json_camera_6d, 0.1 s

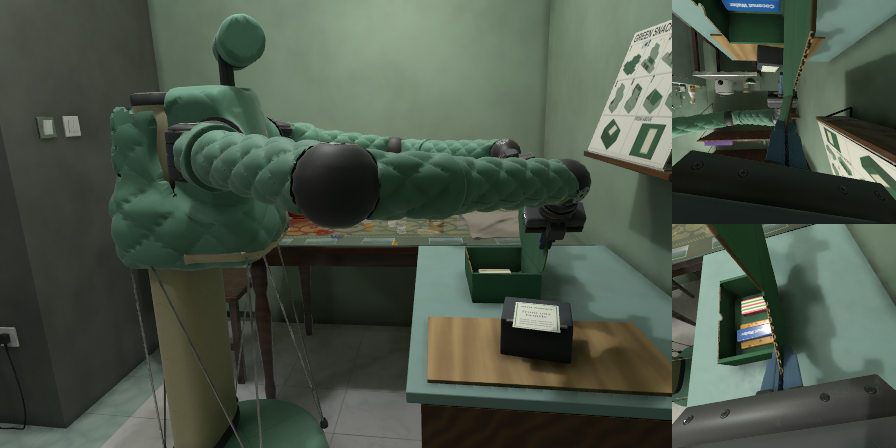R 466 42 1039, 18 58 79, 98 -2 -20, 2. L 495 -120 1241, -12 46 -88, 94 -23 -25, 2. Base. Camera 463, -6 -97 -23
{"right": {"position": [0.466, 0.042, 1.039], "rotation": [0.102, -0.812, 0.575, 0.979, -0.023, -0.205], "gripper": 0.002}, "left": {"position": [0.495, -0.120, 1.241], "rotation": [0.314, 0.858, 0.406, 0.942, -0.227, -0.248], "gripper": 0.002}, "base": [0.000, 0.000, 0.000]}

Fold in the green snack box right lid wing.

{"right": {"position": [0.466, 0.043, 1.039], "rotation": [0.105, -0.812, 0.573, 0.979, -0.018, -0.204], "gripper": 0.000}, "left": {"position": [0.488, -0.117, 1.244], "rotation": [0.457, 0.813, 0.361, 0.885, -0.377, -0.272], "gripper": 0.000}, "base": [0.000, 0.000, 0.000]}
